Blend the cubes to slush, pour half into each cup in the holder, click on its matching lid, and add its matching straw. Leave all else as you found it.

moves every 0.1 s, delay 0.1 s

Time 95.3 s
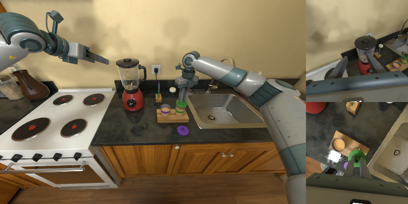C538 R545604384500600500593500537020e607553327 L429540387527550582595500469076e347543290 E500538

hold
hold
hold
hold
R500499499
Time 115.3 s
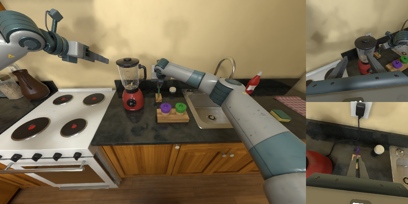C538 R509605435499582558600500503008e573557339 L429539387527550582595500469076e348543290 E500538

R501490499
R501480499
R501470498
R502461496
R505455494e500475499
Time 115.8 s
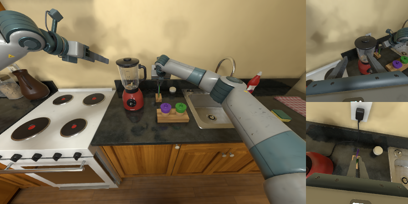C538 R509599435499582558600500503008e573555338 L429539387527550582595500469076e348543290 E500538

R510457486e510474497
R517460477e523478494
R525468465e537485491
R532474455
R536478448
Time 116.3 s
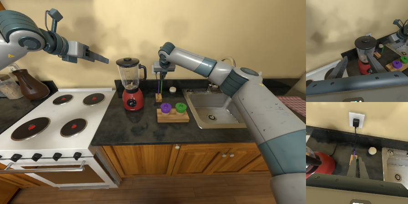C538 R515584428499581558600500503008e580545337 L429539387527550582595500469076e348543290 E500538

R538480444
R538481442
R539483442e552494477
R540484442e550492475
R541485443
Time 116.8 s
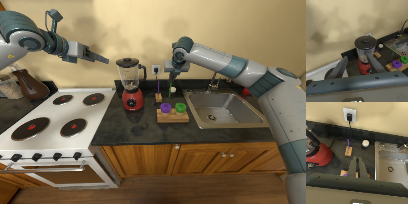C538 R529576407499581559600500503008e601543330 L429539387527550582595500469076e347543290 E500538

R539488448
R536491454
R528494466
R520495476
R511497486
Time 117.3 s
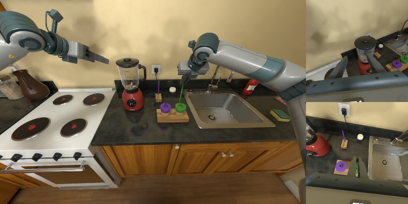C538 R542572389498581558600500503008e618541319 L429539387527550582595500469076e347543290 E500538

hold
R502499497
hold
hold
hold
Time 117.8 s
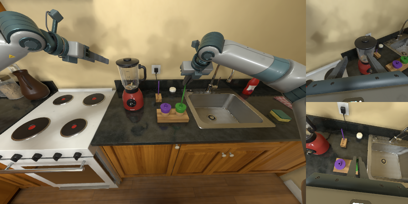C538 R544572386499582558600500503008e621541317 L429540387527550582595500469076e347543290 E500538

hold
hold
hold
hold
hold
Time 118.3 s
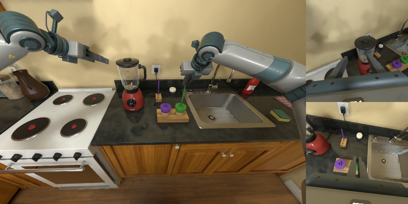C538 R544572386499582558600500503008e621541317 L429539387527550582595500469076e347543290 E500538

hold
R501501499
R501502499
R501505499
R501507499
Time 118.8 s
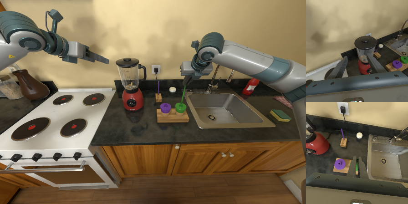C538 R544572387499582558600500503008e621541317 L429539387527550582595500469076e347543290 E500538

R500512499
R500517499
R500525499
R501531498
R501538498e504521499
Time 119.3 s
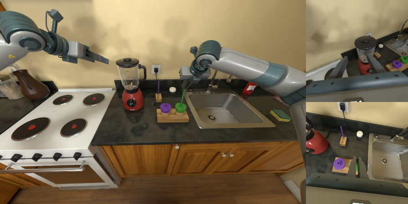C538 R544579387499582558600499503008e622544317 L429540387527550582595500469076e347543290 E500538

R501543499e505521498
R501544499e503524499
R500543499e503524499
R501537498
R500529498
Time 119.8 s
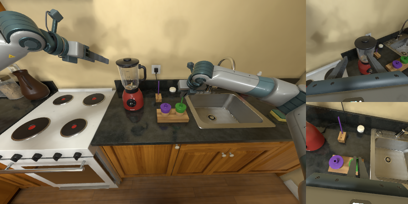C538 R544596387499582558600499503008e623553317 L429539387527550582595500469076e347543290 E500538

R501519498
R500510499
R500505499
hold
R500501499
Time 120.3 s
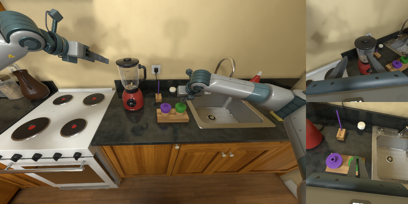C538 R544603387499582558600500503008e624558316 L429539387527550582595500469076e347543290 E500538

hold
hold
hold
hold
hold
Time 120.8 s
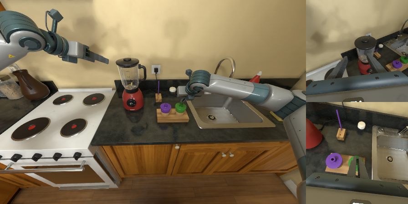C538 R544603387499582558600500503008e624558316 L429539387527550582595500469076e347543290 E500538

hold
hold
R501499498500500500521
hold
hold
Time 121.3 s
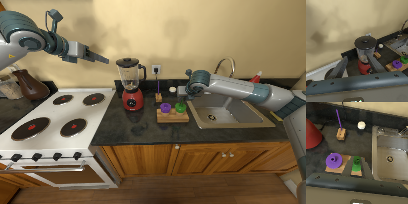C538 R544603387499582558600499503029e624558316 L429539387527550582595500469076e347543290 E500538

hold
R500497498
R500492495
R500486493
R499479494500499500500
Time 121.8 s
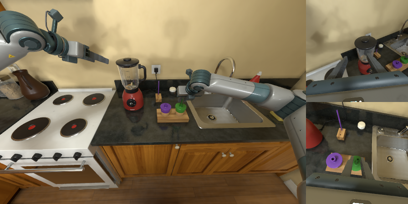C538 R544602386499582558600499503029e624558316 L429539387527550582595500469076e347543290 E500538

R497477503500498500500
R494479518500496500500
R489484536500494500500
R483491551500491500500e477496517 Le501502502
R477497560500488500500e470498521
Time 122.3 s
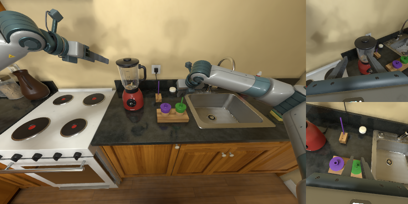C538 R542595392496582557600499508029e622554318 L429539387527550582595500469076e347543290 E500538

R472500564501485500500e466500522
R467501564501482501500
R464501563501479501500
R460501561501477501500 L501498498
R458502559501476500500
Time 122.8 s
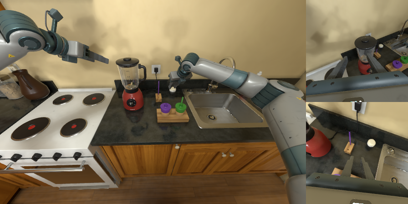C538 R530594417483582554595500530029e608553327 L429539387527550582595500469076e347543290 E500538

R458503555501477500500
R461502549502478500500
R468501539502482501500
R478500527502487501500
R487500516501492501500
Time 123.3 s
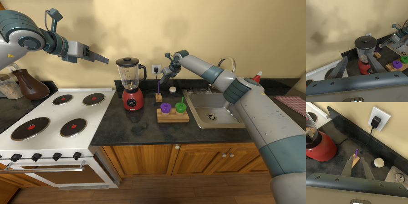C538 R515596437468582546582500557029e586555336 L429539387527550582595500469076e348543290 E500538

R494499508501496500500
R498499503
hold
R500499500
hold
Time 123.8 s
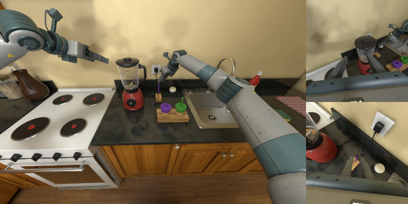C538 R512596441465582545579500561029e579555337 L429539387527550582595500469076e348543290 E500538

hold
hold
hold
R500501499
R499503500
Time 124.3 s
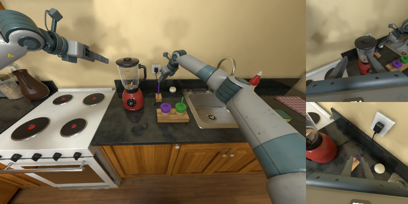C538 R512596441465582545579500561029e578555338 L429539387527550582595500469076e348543290 E500538

R497507502
R495511505
R493515507
R493518509
R493517508
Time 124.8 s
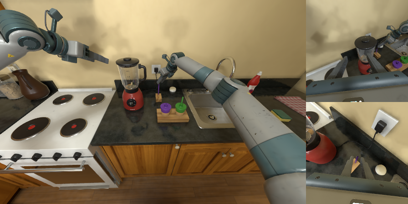C538 R510600443465582545579500561029e575556338 L429539387527550582595500469076e348543290 E500538

R495514506
R497509503
R499505502
hold
hold
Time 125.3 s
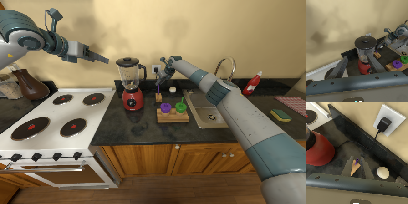C538 R508605446465582545579500561029e570559339 L429539387527550582595500469076e348543290 E500538

hold
hold
R501499498500500500480
hold
hold
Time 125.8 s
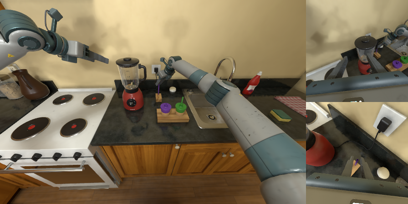C538 R508605446465582545579500561011e569559339 L429539387527550582595500469076e348543290 E500538

R501498498
hold
hold
hold
R501495498500500500497
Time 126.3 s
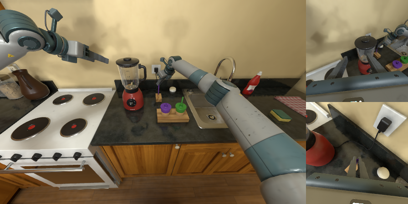C538 R507605446465582545579500561008e569559339 L429539387527550582595500469076e348543290 E500538

R501490498
R501480498e495486500
R501470497
R502460496
R503455492
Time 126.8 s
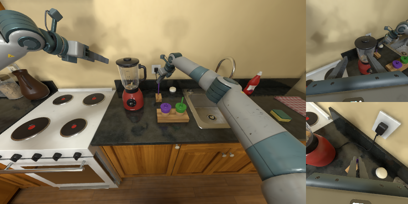C538 R507599446465582545579500561007e569556339 L429539387527550582595500469076e348543290 E500538

R504456483500501500500
R506461471500503500500
R509468457500504500500
R512475445500505500500e555493487
R513478437500506501500e558492484
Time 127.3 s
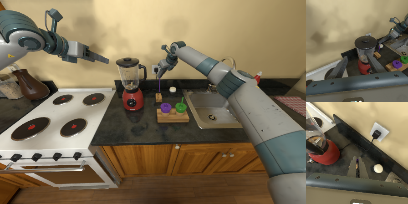C538 R509584437467582547581499558007e577548337 L429539387527550582595500469076e348543290 E500538

R514481432500507501500e554492483
R514482430499507500500e549490481
R514484430499507500500
R513484430499506500500
R511486431499505500500
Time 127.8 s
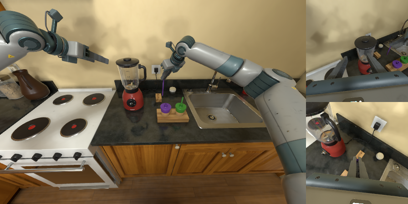C538 R514576411471581551586499550007e599544331 L429539387527550582595500469076e347543290 E500538

R510488435499504500500
R509491442498504500500
R507493456e516492490
R504496469
R502498482
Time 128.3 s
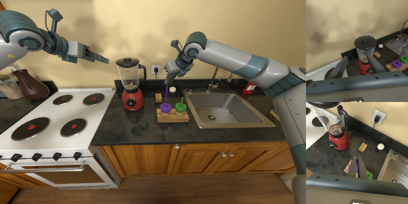C538 R517572389474582552589500545007e610541325 L429539387527550582595500469076e347543290 E500538

hold
R501499496500500500500
hold
hold
hold
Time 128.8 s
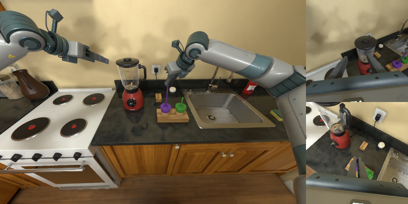C538 R517572386474582551589500545007e612540323 L429539387527550582595500469076e347543290 E500538

hold
hold
hold
hold
hold
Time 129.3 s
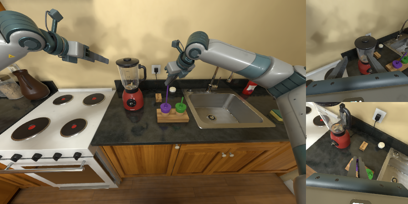C538 R518572386474582551589500545007e612540323 L429539387527550582595500469076e347543290 E500538

hold
R501500499
R501501499
R501503499
R501505499
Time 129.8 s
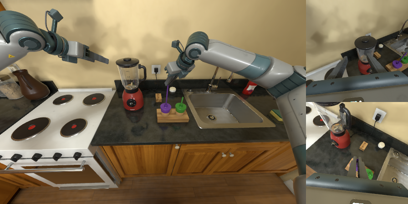C538 R518572386474582551589500545007e612540324 L429539387527550582595500469076e347543290 E500538

R501507499
R500511499
R500517499
R500525499
R501532499
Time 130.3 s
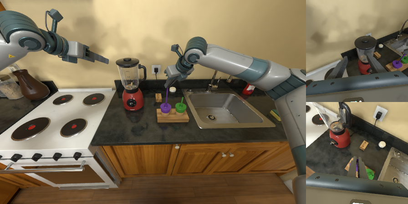C538 R517577386475582551589500545007e612542324 L429539387527550582595500469076e347543290 E500538

R501538499
R501543499
R501544499
R501543498e503524499
R501536498
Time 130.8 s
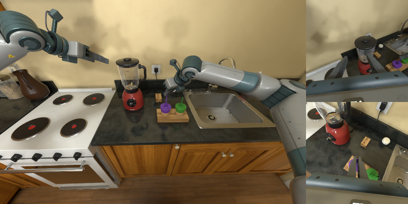C538 R517593386475582551589500545007e613552324 L429539387527550582595500469076e347543290 E500538

R501529498
R501518499
R501510499
R501505499
hold
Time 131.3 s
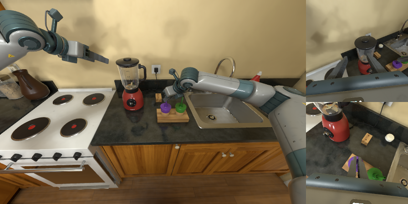C538 R518602386474582551589500545007e614557323 L429539387527550582595500469076e347543290 E500538

R501501499
hold
hold
hold
R500499498500500500522
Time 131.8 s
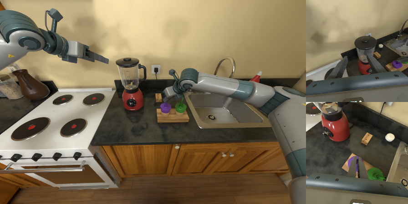C538 R518603386474582551589500545007e614558323 L429539387527550582595500469076e347543290 E500538

hold
hold
R501499499
R501498499
R503494496
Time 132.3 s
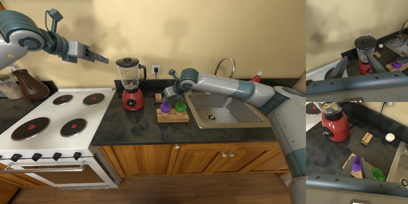C538 R517603386475582551589500545029e614558323 L429539387527550582595500469076e347543290 E500538

R505489492
R510479484
R517469476500500500540
R526462468500500500540
R533458462500500500540
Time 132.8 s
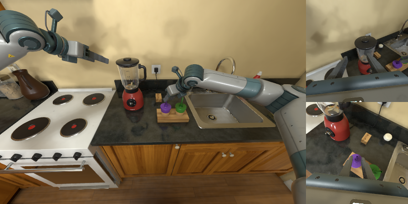C538 R521596381475582551589500545050e617555321 L429539387527550582595500469076e347543290 E500538

R537462460500500500511e533478472
R536466463e533481471
R529475471e525484476
R521483479e517492483
R512491488e508495491
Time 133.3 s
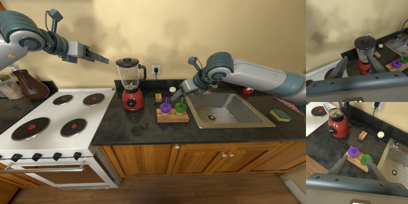C538 R534583368474582552589500545076e630547311 L429539387527550582595500469076e347543290 E500538

hold
hold
hold
hold
hold
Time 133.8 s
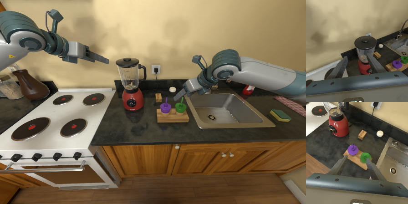C538 R536582366475582551589500545076e632546308 L429539387527550582595500469076e347543290 E500538

hold
hold
hold
hold
hold
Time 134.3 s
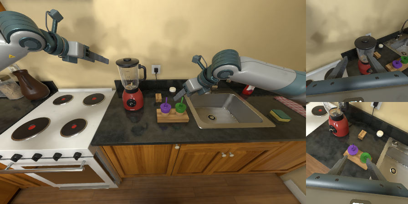C538 R536582366475582551589500545076e632546308 L429539387527550582595500469076e347543290 E500538

hold
hold
hold
hold
hold
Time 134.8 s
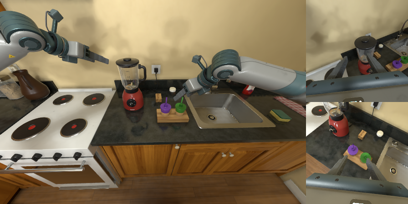C538 R536582366475582551589500545076e632546308 L429539387527550582595500469076e347543290 E500538

hold
hold
hold
hold
hold
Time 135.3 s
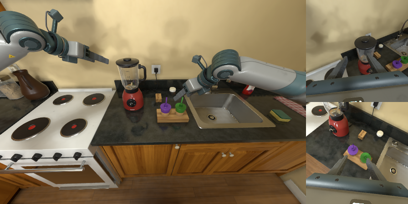C538 R536582366475582551589500545076e632546308 L429539387527550582595500469076e347543290 E500538

done
